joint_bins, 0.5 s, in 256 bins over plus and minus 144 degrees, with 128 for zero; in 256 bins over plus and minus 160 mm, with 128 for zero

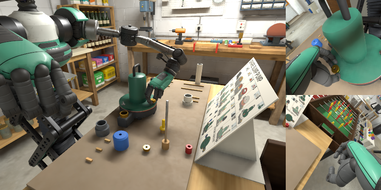R joints 86 73 -62 100 78 -75 22, 536 -360 1123, 0 1 -100, 100 7 0, 14, tips 18 26 107, 17 68 108, 7 43 74, -10 41 66, -22 39 60. L joints 85 28 -95 52 130 -88 -93, 514 138 910, -17 0 -99, 41 91 -7, 26, tips 15 -26 124, 24 -67 125, 6 -67 125, -10 -40 65, -22 -40 58. Torso joints 291. Base. Camera 753 -484 1254, -38 82 -43, 91 41 -3

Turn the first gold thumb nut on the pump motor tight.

128 128 128 128 128 128 128 38 128 128 128 128 128 128 128 128 128 128 128 128 128 128 128 127 135 129 137 128 138 139 44 128 128 128 128 135 128 128 135 128 128 128 128 129 129 130 128 128 128 128
